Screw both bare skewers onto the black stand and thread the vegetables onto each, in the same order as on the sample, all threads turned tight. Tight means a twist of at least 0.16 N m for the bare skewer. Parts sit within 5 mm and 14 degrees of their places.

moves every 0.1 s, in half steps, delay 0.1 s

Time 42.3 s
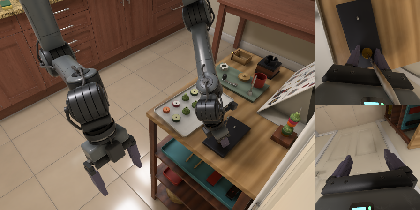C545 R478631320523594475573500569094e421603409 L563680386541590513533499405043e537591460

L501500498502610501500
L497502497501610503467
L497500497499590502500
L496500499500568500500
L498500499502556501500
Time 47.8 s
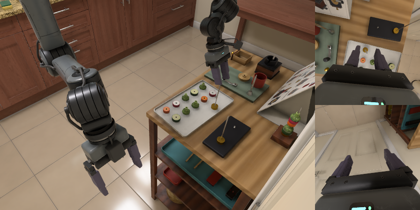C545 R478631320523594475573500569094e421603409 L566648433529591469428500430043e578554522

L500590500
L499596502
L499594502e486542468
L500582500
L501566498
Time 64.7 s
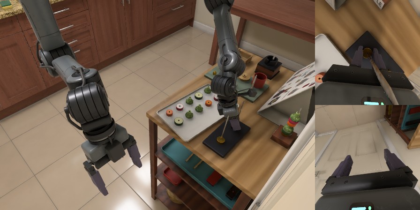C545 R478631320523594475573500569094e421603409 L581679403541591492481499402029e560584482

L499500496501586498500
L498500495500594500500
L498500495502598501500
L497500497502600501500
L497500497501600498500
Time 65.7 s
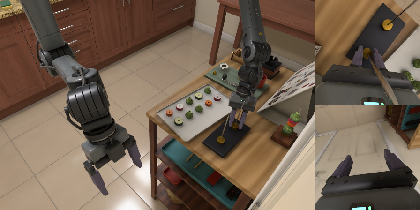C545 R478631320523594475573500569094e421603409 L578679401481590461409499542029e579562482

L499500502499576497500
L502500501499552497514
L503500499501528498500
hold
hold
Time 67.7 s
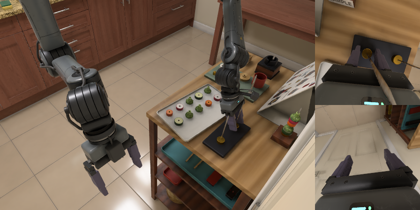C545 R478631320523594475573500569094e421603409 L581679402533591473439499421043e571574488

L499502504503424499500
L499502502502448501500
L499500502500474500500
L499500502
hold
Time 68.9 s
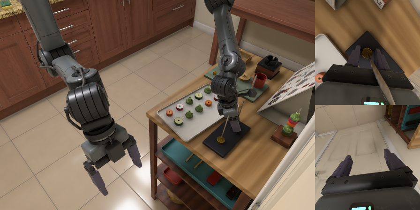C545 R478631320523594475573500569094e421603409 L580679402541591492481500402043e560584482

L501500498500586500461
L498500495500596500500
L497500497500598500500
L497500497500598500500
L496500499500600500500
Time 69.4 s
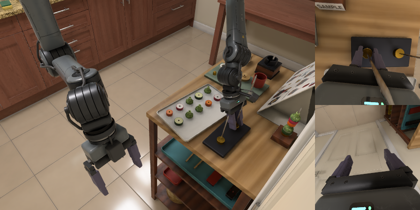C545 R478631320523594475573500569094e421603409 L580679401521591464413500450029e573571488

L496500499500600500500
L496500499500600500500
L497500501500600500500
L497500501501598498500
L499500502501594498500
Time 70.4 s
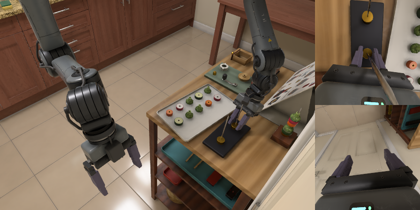C545 R478631320523594475573500569094e421603409 L578679402465590476442499582029e576559464

hold
hold
L498500499500494500500
L501500498500466500500
L503502499500434500500
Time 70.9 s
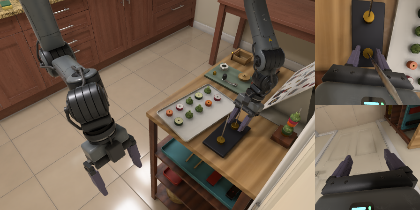C545 R478631320523594475573500569094e421603409 L578679401467591474438500579043e576559464

L502502501500414500500
L503500499498406499500
L505498498498402499500
L505498498500400500500
L504500499500400500500
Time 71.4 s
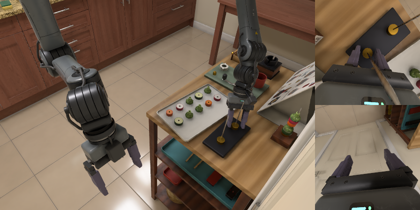C545 R478631320523594476573500569094e421603409 L579679401498591458400500504043e578564485

L504500501499402497500
L504500501501402498500
L502500501500402500500
L501502503500402500500
L501502504501406498500
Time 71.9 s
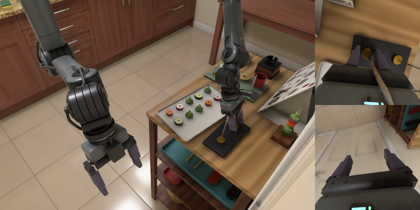C545 R478631320523594475573500569094e421603409 L580679401530591471432499427043e571574488

L499502502501424498500
L499502502500448500460
L501502504502474501460
L499500502503492499460
hold
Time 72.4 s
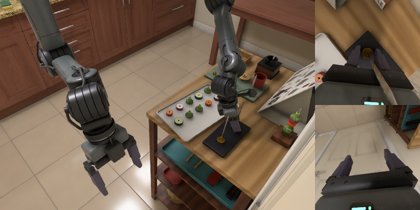C545 R478631320523594475573500569094e421603409 L581679403542591494487500401043e560584482

hold
L500500500500502500467
hold
hold
L501500498499506502500
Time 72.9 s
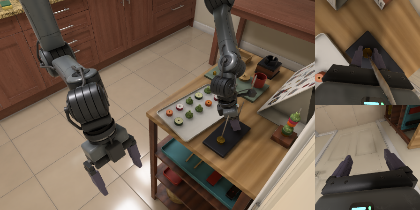C545 R478631320523594475573500569094e421603409 L581679403542591495486500401029e560584481

L501500496499534502500
L500500494498564499500
L500500494498584499500
L500500494500596500500
L498500495500600500500
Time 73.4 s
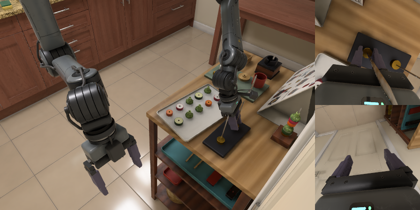C545 R478631321523594476573500569094e421603409 L580679402533591474438500421029e568576486

L498500495500598500500
L497500497501600498500
L497500497501600498500
L496500499501600498500
L498500499501600498500
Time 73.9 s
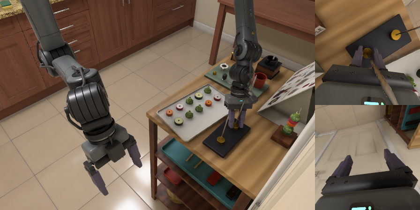C545 R478631320523594475573500569094e421603409 L579679401497591458400499505029e578565486

L498500499501598498500
L497500501499596497500
L500500500498576499500
L502500501501552498514
L503500499501526498500
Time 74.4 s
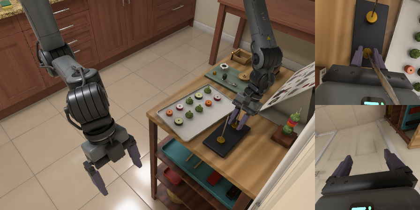C545 R478631320523594475573500569094e421603409 L578679402467590473436499577029e577559468

hold
hold
L503500497499500497500
hold
L499502502500494500500
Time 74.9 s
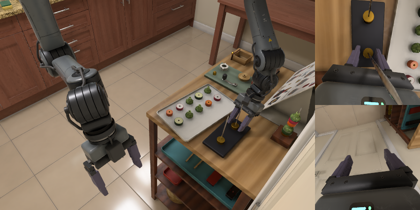C545 R478631320523594475573500569094e421603409 L578679402466591475442500582043e576559464

L500502500500466500500
L500500500500436500500
L502500501500416500500
L505500498500404500500
L505498498498402499500
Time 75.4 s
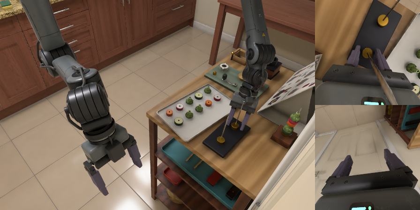C545 R478631320523594476573500569094e421603409 L579679402483591462409500541043e579561477

L505498498498402499500
L504500499498400499500
L504500499498400499500
L503502503500402500500
L503502503500402500500
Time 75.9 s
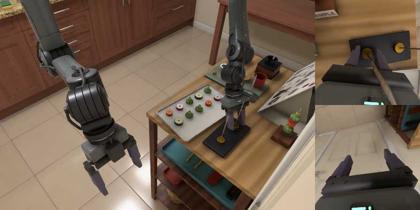C545 R478631320523594476573500569094e421603409 L580679401521591463414500449043e575569489

L501500503500402500500
L501500503501406498500
L501502503503424499500
L499502504502448501500
L499502502500474500500
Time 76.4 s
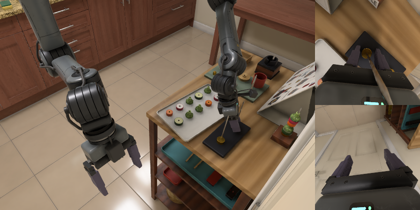C545 R478631320523594475573500569094e421603409 L581679402541591491480500402043e563581483

hold
L498500499
hold
L500500500502500501460
L500500500502500501460
L501500498500506500460
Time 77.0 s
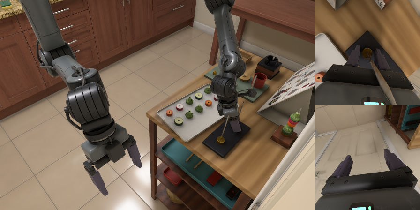C545 R478631320523594475573500569094e421603409 L581679403542591494487500401043e560583481

L501500498501534498463
L499500496500566500500
L499500496500586500500
L499500496500594500500
L498500495500598500500
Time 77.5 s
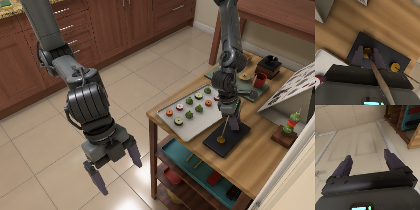C545 R478631320523594476573500569094e421603409 L580679402536591477445500416029e569576485

L497500497500600500500
L497500497502600501500
L496500499502598501500
L496500499500598500500
L498500499501598498500
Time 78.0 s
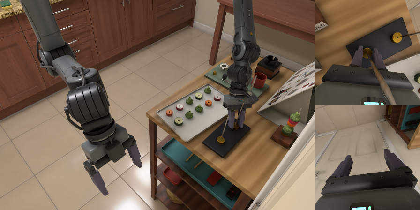C545 R478631320523594475573500569094e421603409 L579679401501591458400499496029e578564486

L497500501501598498500
L497500501500596500500
L499500502500576500500
L502500501501552498514
L503500499501528498500
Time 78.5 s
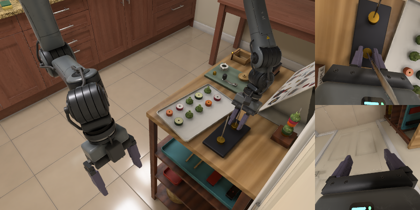C545 R478631320523594475573500569094e421603409 L578679402469591470429499571029e577559468

hold
hold
L503500499
hold
L500500500500494500500
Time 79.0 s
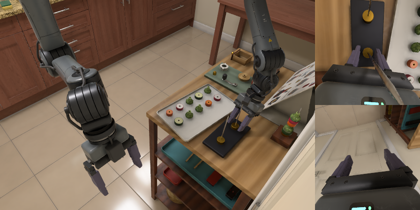C545 R478631320523594475573500569094e421603409 L578679402465591476443500582043e576559463

L500502500500466500500
L500502500500434500500
L502500501500414500500
L505498498498404499500
L505498498499402497500
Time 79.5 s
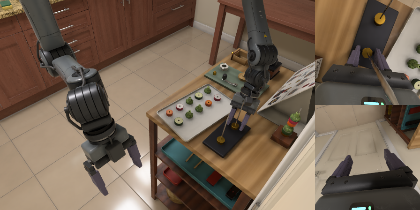C545 R478631320523594476573500569094e421603409 L579679402479591464413499550043e579561477

L504500499498402499500
L505500498498402499500
L504500501500400500500
L502500501500402500500
L504502501501402498500
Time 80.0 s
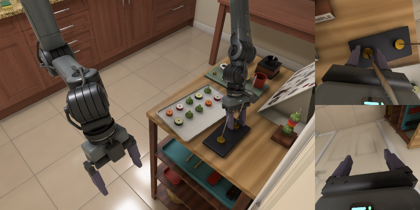C545 R478631320523594476573500569094e421603409 L580679401517591462409500458043e575569489

L503502503501400498500
L501502503501406498500
L499502504501426498500
L499500504501448498460
L499500502502472501460
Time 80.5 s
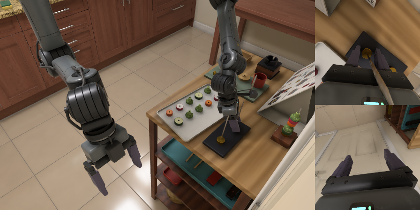C545 R478631320523594475573500569094e421603409 L581679402540591487469500405043e563581483

L500502500502492501460
hold
L500500500
L500500500500500500464
L500500500
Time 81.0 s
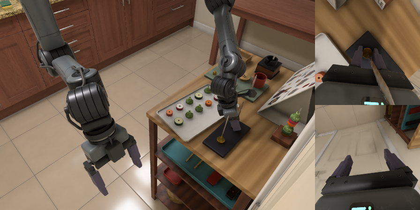C545 R478631320523594475573500569094e421603409 L581679403542591495487501401030e560583481

hold
L500500500500506500500
L501500498500534500500
L499500496500566500500
L499500496500586500500
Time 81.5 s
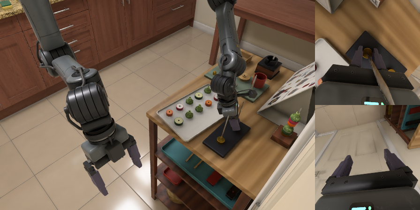C545 R478631320523594475573500569094e421603409 L581679402540591487469501405029e563581482

L498500495500596500500
L498500495500598500500
L497500497502600501500e531460513
L497500497502600501500
L496500499500600500500
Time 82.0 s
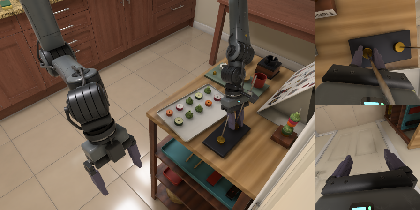C545 R478631320523594475573500569094e421603409 L580679401513591460405500468029e575568488

L496500499500598500500
L497500501501598498500
L497500501501600498500
L499500502501596498500
L499498502499576497500
